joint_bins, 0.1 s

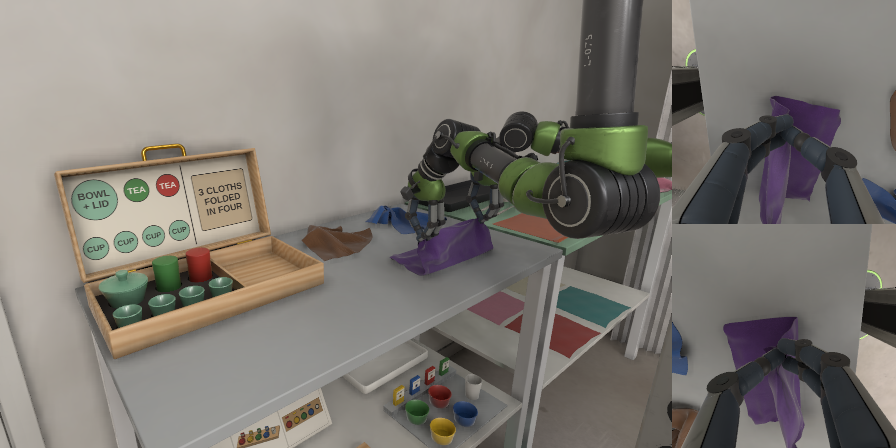R joints -26 -14 116 -19 -66 -151, 409 -99 946, 0 0 -100, -100 2 0, 0, tips 0 -8 144, 12 2 145, -12 4 146. L joints -20 -16 117 -16 -65 -155, 412 128 946, 0 0 -100, 100 5 0, 0, tips 0 5 144, 12 1 145, -12 -4 146. Torso joints 768. Base. Camera -204 841 1290, 76 -57 -32, -60 -80 -1

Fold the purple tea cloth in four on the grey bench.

129 131 123 127 129 129 0 128 128 128 128 128 128 128 128 128 130 131 124 129 130 127 0 128 128 128 128 128 128 128 128 128 128 128 128 128
